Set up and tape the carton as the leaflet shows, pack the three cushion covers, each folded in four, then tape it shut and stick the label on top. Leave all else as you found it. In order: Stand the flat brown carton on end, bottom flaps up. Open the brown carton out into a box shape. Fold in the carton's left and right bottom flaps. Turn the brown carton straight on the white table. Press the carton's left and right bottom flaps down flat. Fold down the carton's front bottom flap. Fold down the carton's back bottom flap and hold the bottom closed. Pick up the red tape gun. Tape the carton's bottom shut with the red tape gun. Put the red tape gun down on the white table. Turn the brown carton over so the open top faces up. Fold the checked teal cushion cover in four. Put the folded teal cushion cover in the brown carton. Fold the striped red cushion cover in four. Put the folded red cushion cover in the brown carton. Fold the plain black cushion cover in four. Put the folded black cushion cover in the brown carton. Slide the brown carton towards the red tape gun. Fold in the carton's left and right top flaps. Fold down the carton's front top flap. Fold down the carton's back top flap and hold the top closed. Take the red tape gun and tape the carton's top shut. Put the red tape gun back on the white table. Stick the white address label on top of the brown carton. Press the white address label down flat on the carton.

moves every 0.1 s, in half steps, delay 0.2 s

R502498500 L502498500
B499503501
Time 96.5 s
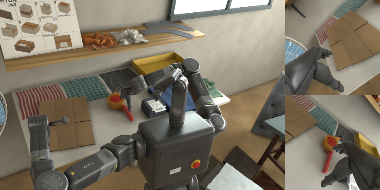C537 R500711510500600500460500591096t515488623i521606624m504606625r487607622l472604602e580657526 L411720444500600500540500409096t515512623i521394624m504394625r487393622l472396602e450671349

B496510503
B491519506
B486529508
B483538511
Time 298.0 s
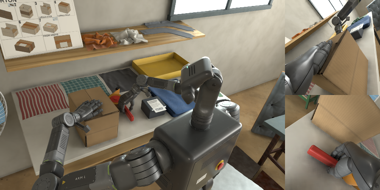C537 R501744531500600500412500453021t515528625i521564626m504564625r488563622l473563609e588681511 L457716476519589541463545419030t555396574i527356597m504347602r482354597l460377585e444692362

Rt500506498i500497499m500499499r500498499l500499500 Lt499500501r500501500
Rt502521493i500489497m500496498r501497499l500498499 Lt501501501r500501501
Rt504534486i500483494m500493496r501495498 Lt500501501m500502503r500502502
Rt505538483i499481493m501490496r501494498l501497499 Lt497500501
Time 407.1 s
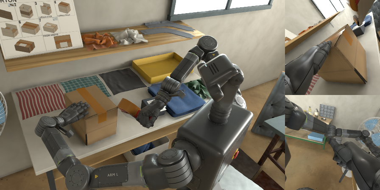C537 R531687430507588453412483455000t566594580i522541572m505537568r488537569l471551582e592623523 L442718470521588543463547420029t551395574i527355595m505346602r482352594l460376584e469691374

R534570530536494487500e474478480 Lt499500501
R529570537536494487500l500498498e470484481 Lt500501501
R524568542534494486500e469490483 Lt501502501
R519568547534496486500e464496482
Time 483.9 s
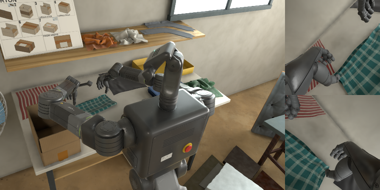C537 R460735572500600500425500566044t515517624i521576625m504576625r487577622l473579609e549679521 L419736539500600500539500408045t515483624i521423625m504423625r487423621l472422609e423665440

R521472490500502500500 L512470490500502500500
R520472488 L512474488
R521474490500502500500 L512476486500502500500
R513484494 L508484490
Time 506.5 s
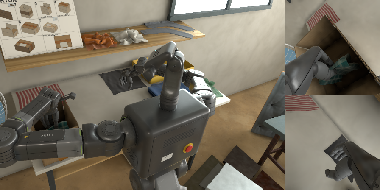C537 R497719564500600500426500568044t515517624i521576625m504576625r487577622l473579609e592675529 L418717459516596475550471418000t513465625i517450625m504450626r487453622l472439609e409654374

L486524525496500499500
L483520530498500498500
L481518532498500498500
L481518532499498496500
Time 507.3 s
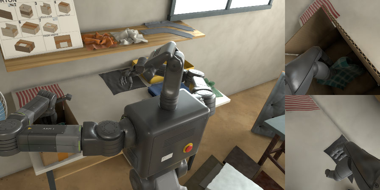C537 R497719564500600500426500567044t515517624i521576625m504576625r487577622l473579609e592675529 L411728470521594472549465420000t513465625i517450625m504450626r487453622l472439609e407656388

L496502509
hold
L502496500
hold
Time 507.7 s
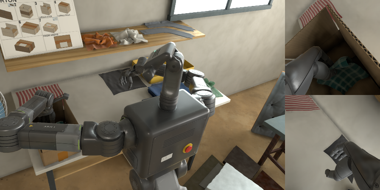C537 R497719564500600500426500568044t515517624i521576625m504576625r487577622l473579609e592675530 L409730473522594474549466420000t513465625i517450625m504450626r487453622l472439609e407656390

hold
hold
L498504502507500503500
L495512505511500504500
L495516505513500506500
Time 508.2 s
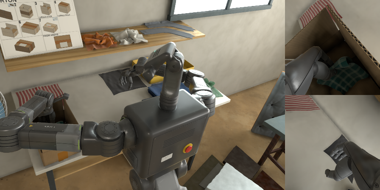C537 R497719564500600500426500568044t515517624i521576625m504576625r487577622l473579609e592675530 L409730474522594474549466420000t513465625i517450625m504450626r487453622l472439609e407656390

L496518503513498506500
L496518501513498506500
L498518500513500506500
L498518500513500506500
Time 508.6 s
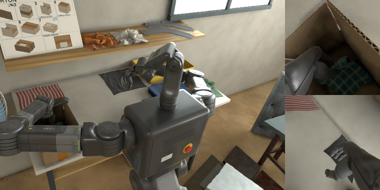C537 R497719564500600500426500567044t515517624i521576625m504576625r487577622l473579609e592675530 L407735475518597484551477417000t513465625i517450625m504450626r487453622l472439609e407659387

L500518500513500506500
L502512498
hold
L502498500
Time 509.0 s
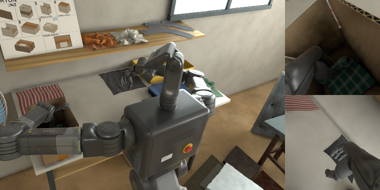C537 R497719564500600500426500567044t515517624i521576625m504576625r487577622l473579609e592675530 L406739476515599492551486415000t513465625i517450625m504450626r487453622l472439609e407660384

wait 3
Lt504479492i503512495m501504497r500498500l500499501
L502496500t503492496i504500499m500494499r499493501l500494501
Lt502507499i502484501m500489499r499479500l500490500
L502496500t501513500i500480501m500485500r499479500l501491500
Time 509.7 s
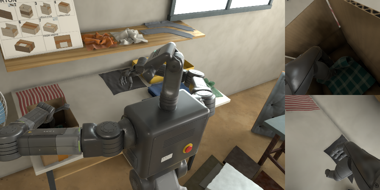C537 R497719564500600500426500567044t515517624i521576625m504576625r487577622l473579609e592675530 L406739475515599492552486415001t514465625i520449626m504449625r487452622l472438609e407661384

Lt500515501i500482500m500485501r501489499l501493500
Lt500508501i500492499r501493499
hold
hold
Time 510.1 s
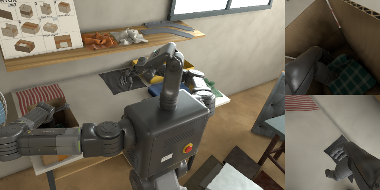C537 R497719564500600500426500567044t515517624i521576625m504576625r487577622l473579609e592675530 L406739476515599492551486415032t515477624i521429626m504431625r487432622l472427609e407661384

hold
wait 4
L502488500
L502478500500500502500
L502466502503500504500
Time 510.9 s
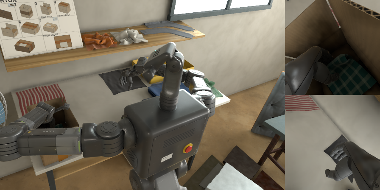C537 R497719564500600500426500568044t515517624i521576625m504576625r487577622l473579609e592675530 L406739476515599492552486415035t515478625i521428625m504429626r487428621l473427609e407661384

L502460502503500504500
L502456500501500504500
L504456497501500506500
L505456495501500506500
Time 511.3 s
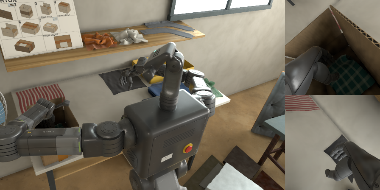C537 R497719564500600500426500567044t515517624i521576625m504576625r487577622l473579609e592675530 L406732476513599494552488415035t515478625i521428625m504429626r487428621l473427609e407659382

L507456495501500504500e502484487
L509458492503500504500e502482489
L509460492503500504500
L510470490501500504500
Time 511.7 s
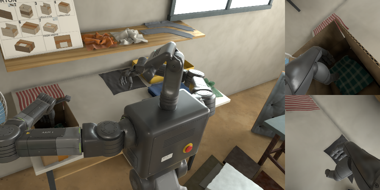C537 R497719564500600500426500567044t515517624i521576625m504576625r487577622l473579609e592674529 L407722475509600495552491415035t515478625i521428625m504429626r487428621l473427609e408655379

L507474493
L506484497
hold
hold
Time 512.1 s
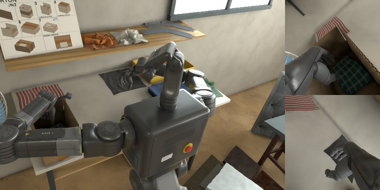C537 R497719564500600500426500567044t515517624i521576625m504576625r487577622l473579609e592675530 L408717474507600496553493415035t515478625i521428625m504429626r487428621l473427609e408655377

hold
L504480497500502502500t500501500i500499500m500498500r500499500l500498500
L505458495501500504500t500507500i500493500m500493500r500493500l500492500
L507432495503500508500t500511500i500489500m500488500r500489500l500490500
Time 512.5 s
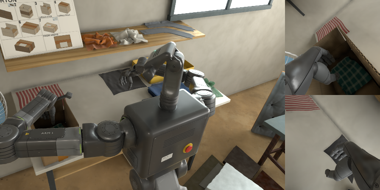C537 R497719564500600500426500567044t515517624i521576625m504576625r487577622l473579609e592675530 L408716474507600496552493415035t515478625i521428625m504428626r487427621l473426609e408654377

L511416494503500508500
L520410496503502506500l500495500
L529414501503504506500
L545430514503506504500
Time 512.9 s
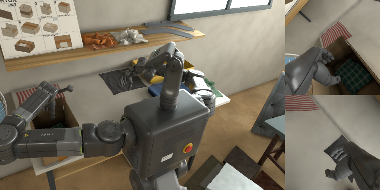C537 R497719564500600500426500567044t515517624i521576625m504576625r487577622l473579609e592675530 L410700473502600498552497415057t515489625i521418625m504417626r487417621l472415610e409651374

L560448528502508502500
L572468540502510500500e495472552
L577484545500508500500e496472566
Re500494500 L580492547500508500500
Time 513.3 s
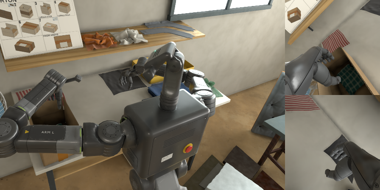C537 R497719564500600500426500568044t515517624i521576625m504576625r487577622l473579609e592675530 L421689478500600500547500412058t515489625i521417625m504416626r487417621l472414610e408647381

L580496547500508500500
L576498551500510500500
L568506553500510500500
L553506545502510500500
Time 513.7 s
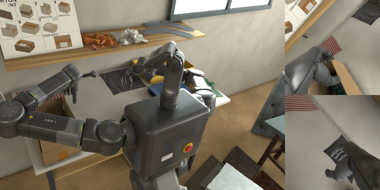C537 R497719564500600500426500568044t515517624i521576625m504576625r487577622l473579609e592674530 L438688488500600500542500409058t515489625i521417625m504416626r487417621l472414610e408642397

L539506534502508500500
L521502516
hold
hold
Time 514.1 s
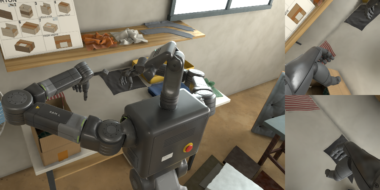C537 R497719564500600500426500567044t515517624i521576625m504576625r487577622l473579609e592674530 L446689496500600500537500407058t515489625i521417625m504416626r487417621l472414610e409642407

hold
hold
L500498498
L498498498
hold
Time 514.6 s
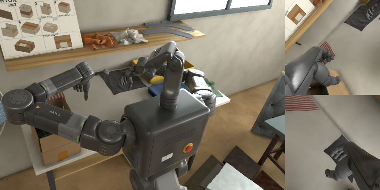C537 R497719564500600500426500568044t515517624i521576625m504576625r487577622l473579609e592674529 L446689496500600500537500407058t515489625i521417625m504416626r487417621l472414610e409642408

hold
hold
B502504503
B506515513
B511529526
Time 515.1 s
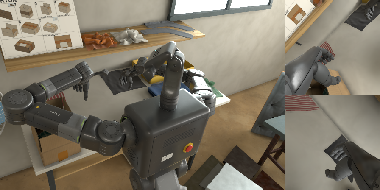C537 R497719564500600500426500568044t515517624i521576625m504576625r487577622l473579609e592674530 L446689496500600500537500407058t515489625i521417625m504416626r487417621l472414610e409642408

R489498494 B516542537
B518549542
B518548541
B515540534
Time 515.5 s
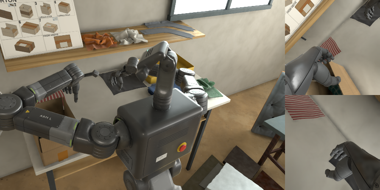C537 R476719559499600500422500562044t515517624i521576625m504576625r487577622l473579609e572674531 L430689488499600500543500410058t515489625i521417625m504416626r487417621l472414610e399642396

B510528525
B504513512
hold
hold
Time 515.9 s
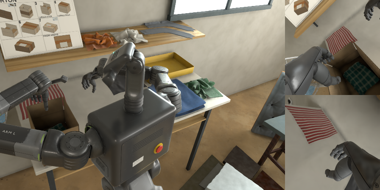C537 R441719546501600500416500554044t515517624i521576625m504576625r487577622l473579609e542674529 L402690471501600501552500415058t515489625i521417625m504416626r487417621l472414610e383642378

hold
hold
hold
hold
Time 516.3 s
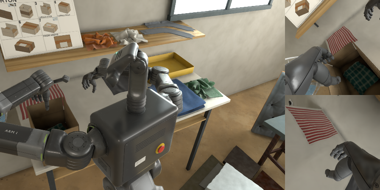C537 R443719547500600500415500553044t515517624i521576625m504576625r487577622l473579609e542674529 L405689471500600500552500415058t515489625i521417625m504416626r487417621l472414610e383642377

hold
hold
hold
hold
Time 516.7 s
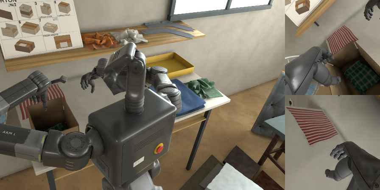C537 R441719546500600500415500553044t515517624i521576625m504576625r487577622l473579609e541674529 L403690470500600500553500415058t515489625i521417625m504416626r487417621l472414610e383642377

R485500497500502500500t500495500i500505500m500505500r500505500l500505500
R468502494500504500500t500493500i500507500m500507500r500507500
R449508489500506500500l500505500
R437514487500508500500l500503500
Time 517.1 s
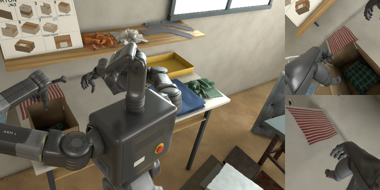C537 R439720546500600500416500554049t515515624i521579626m504579625r487579622l473582609e538675529 L403689471500600500553500415058t515489625i521417625m504416626r487417621l472414610e383642377

R432520486500508500500
R433524488502510502500
R435530489502510502500
R439534489500510500500
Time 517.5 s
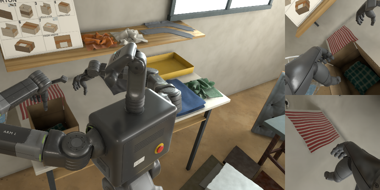C537 R426723544501600499419501559058t515510624i521583625m504583625r487583622l472586609e523677525 L403689471500600500553500415058t515489625i521417625m504416626r487417621l472414610e383642377

R441536490500510500500
R441540490502510502500
R446546492502510502500
R454548492500510502500
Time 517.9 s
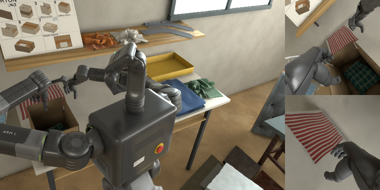C537 R414730542501600499423501564058t515510624i521583625m504583625r487583622l472586609e512679520 L403689470500600500553500415058t515489625i521417625m504416626r487417621l472414610e383642377

R466542494500508502500
R479532498502506502500
R492516499
hold
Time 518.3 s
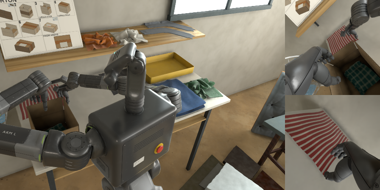C537 R403740541500600499428501569058t515510624i521583625m504583625r487583622l472586609e499682511 L403689470500600500553500415058t515489625i521417625m504416626r487417621l472414610e383642377

hold
R500508502
R497518505
R497524505
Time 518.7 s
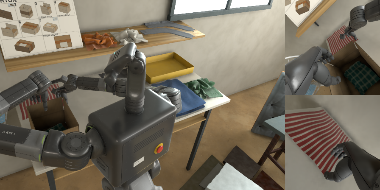C537 R402743541500600500429500570058t515510624i521583625m504583625r487583622l472586609e497683508 L403689470500600500553500415058t515489625i521417625m504416626r487417621l472414610e383642377

R496520503
R500512502
hold
R504502499
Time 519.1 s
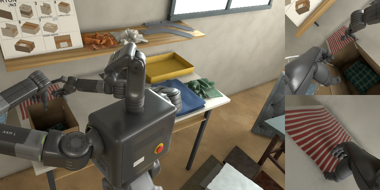C537 R400748542500600500429500570058t515510624i521583625m504583625r487583622l472586609e494684505 L403689470500600500553500415058t515489625i521417625m504416626r487417621l472414610e383642377

hold
Rt500504500i500497500m500498500r500497500l500498500
Rt500506500i500495500m500495500r500495500l500496500
Rr500495500l500496500
Rt500505500i500495500m500495500r500495500l500496500
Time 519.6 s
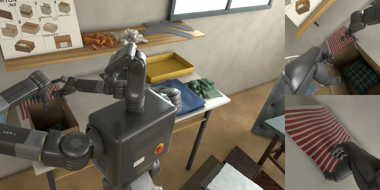C537 R400748542500600500429500570054t515511624i521581626m504581625r487581622l473583609e494684505 L403689470500600500553500415058t515489625i521417625m504416626r487417621l472414610e383642377

Rt500505500i500495500m500495500r500495500l500496500
Ri500495500m500495500r500495500l500496500
Rt500504500i500494500m500495500r500494500l500496500
Rt500505500i500494500m500495500r500494500l500496500
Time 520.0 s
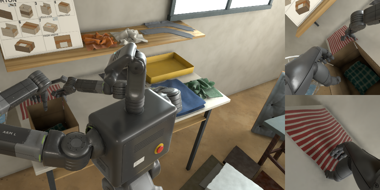C537 R400748542500600500429500570044t515515624i521575626m504575625r487574622l472578609e494684505 L403689470500600500553500415058t515489625i521417625m504416626r487417621l472414610e383642377

Ri500494500m500495500r500494500l500496500
Rt501505500i500494500m500495500r500494500l500496500
Rt501505500i500494500m500495500r500494500l500495500
Ri500493499m500495500r500494500l500495500
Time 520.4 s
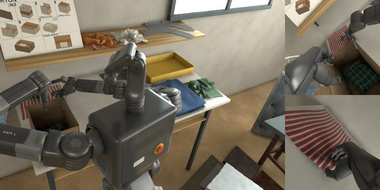C537 R400747542500600500429499570034t515519624i521569626m504568625r487567622l472573609e494684505 L403689470500600500553500415058t515489625i521417625m504416626r487417621l472414610e383642377

Rt500505500i500493499m500495500r500494500l500495500
Rt500505500i500494500m500495500r500494500l500495500
Rt500505500i500496500m500495500r500494500l500495500
Rt500506500i500495500m500495500r500494500l500494500
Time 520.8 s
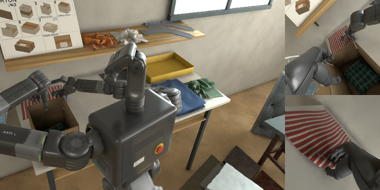C537 R400747542500600500429500570023t515523624i521561625m504562625r487559622l472566609e494684505 L403689470500600500553500415058t515489625i521417625m504416626r487417621l472414610e383642377

Rt500506500i500494500m500495500r500494499l500494500
Rt500506500i500495500m500495500r500494499l500494500
Rt500507500i500494500m500495500r500494500l500494500
Rt500506500i500494500m500495500l501494500
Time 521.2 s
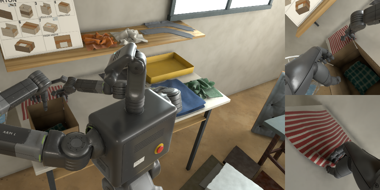C537 R400747542500600500429500570013t515528625i521556626m504556625r487552622l472560609e494684505 L403689470500600500553500415058t515489625i521417625m504416626r487417621l472414610e383642377

Rt501507500i500493499m500495500l501494500
Rt501507500i500494498m500495500l500494500
Rm500496500
Rt501510497i499495498m500497498
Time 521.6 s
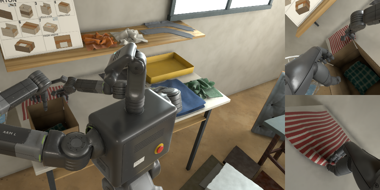C537 R400747542500600500429500570001t514533625i522549625m504550626r487547622l472551610e494684505 L403689470500600500553500415058t515489625i521417625m504416626r487417621l472414610e383642377

Rt502517494i498491496m501495497
Rt502522492i498489495m501494497
hold
hold
hold
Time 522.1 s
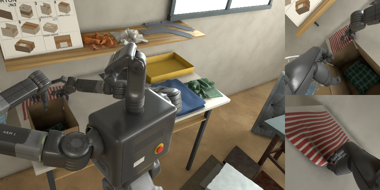C537 R400747542500600500429500570000t514535625i521548625m504549626r487547622l472549610e494684505 L403689470500600500553500415058t515489625i521417625m504416626r487417621l472414610e383642377

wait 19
R509494503
R511486502e509490515
R511478502
R511474502
R510474500
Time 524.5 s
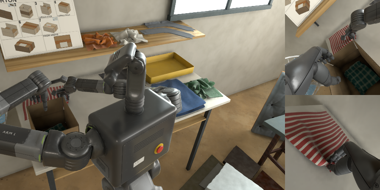C537 R401747542500600500429500570000t514535625i521549625m504549626r487547622l472549610e495684506 L403689470500600500553500415058t515489625i521417625m504416626r487417621l472414610e383642377

R508476501
R506484501
hold
hold
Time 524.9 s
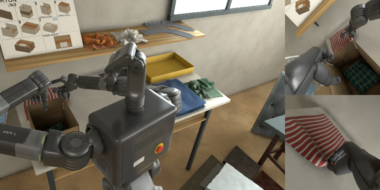C537 R403741542500600501429499570000t514535625i521549625m504549626r487547622l472549610e498682510 L403689470500600500553500415058t515489625i521417625m504416626r487417621l472414610e383642377

hold
hold
hold
hold
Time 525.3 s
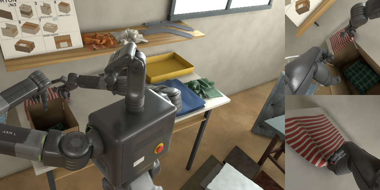C537 R403741542500600500429500570000t514535625i521549625m504549626r487547622l472549610e498681510 L403689470500600500553500415058t515489625i521417625m504416626r487417621l472414610e383642377

hold
B499498498
B497487489
B493472476
B488459465
B485451458
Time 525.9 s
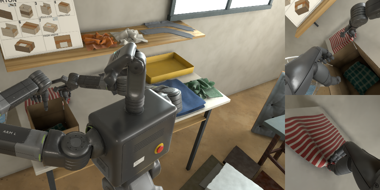C537 R405741544500600501429500571000t514535625i521549625m504549626r487547622l472549610e501682511 L404690472501600501552500414058t515489625i521417625m504416626r487417621l472414610e384642379

B485450458
B488458464
B492470474
R486498490500500498500 B496485487
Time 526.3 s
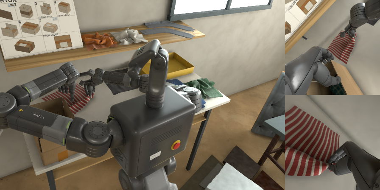C537 R443741565499600500439500579000t514535625i521549625m504549626r487547622l472549610e533682520 L434689494500600500541500409058t515489625i521417625m504416626r487417621l472414610e401642403

hold
hold
hold
hold
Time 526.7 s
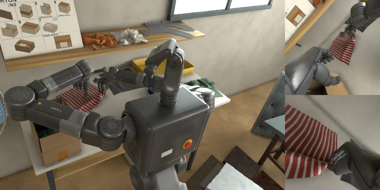C537 R456741571500600500442500582000t514535625i521549625m504549626r487547622l472549610e544681522 L444689500500600500537500407058t515489625i521417625m504416626r487417621l472414610e408642411

hold
hold
hold
hold
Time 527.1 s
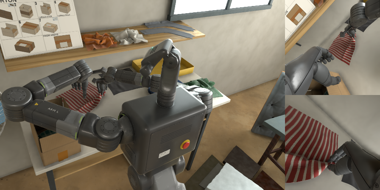C537 R457741571500600500442500582000t514535625i521549625m504549626r487547622l472549610e544681522 L444689500500600500537500407058t515489625i521417625m504416626r487417621l472414610e408642412

R509498496 L502508502
R519498492500498500500 L505520507
R531500490500494500500 L509536515
R536500487500492500500 L508546519500502500500
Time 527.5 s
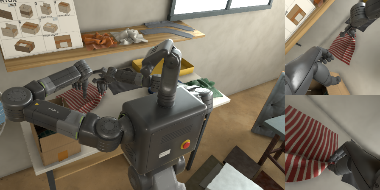C537 R457741570500600500442500582000t514535625i521549625m504549626r487547622l472549610e545682522 L444690500500600500537500407058t515489625i521417625m504416626r487417621l472414610e408642412

R540500485500494500500 L505550517
R537500481500494500500 L503548516
R537500479500494500500 L501550518
R535500479498494500500 L501552518500502502500e504520520
